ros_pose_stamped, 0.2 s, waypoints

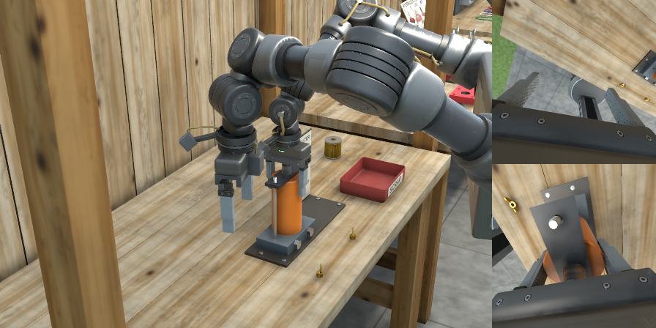R 551 -95 156, 0 0 -100, 95 -30 -1, 76. L 549 333 331, 0 0 -100, 0 -100 0, 110. Base. Camera 256 1306 905, 25 -87 -43, -96 -26 -2
right_pose: {position: {x: 0.5507, y: -0.0952, z: 0.1564}, orientation: {x: -0.806, y: -0.592, z: 0.001, w: 0.003}}
right_gripper: {position: 0.0759}
left_pose: {position: {x: 0.5487, y: 0.3328, z: 0.3306}, orientation: {x: 1.000, y: 0.000, z: 0.000, w: 0.000}}
left_gripper: {position: 0.1100}
base: {forward: 0.0000, left: 0.0000, turn_left: 0.000}

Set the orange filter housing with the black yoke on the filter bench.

right_pose: {position: {x: 0.5509, y: -0.0951, z: 0.1792}, orientation: {x: -0.806, y: -0.592, z: 0.000, w: 0.003}}
right_gripper: {position: 0.0654}
left_pose: {position: {x: 0.5487, y: 0.3329, z: 0.3306}, orientation: {x: 1.000, y: 0.000, z: 0.000, w: 0.000}}
base: {forward: 0.0002, left: 0.0000, turn_left: 0.000}
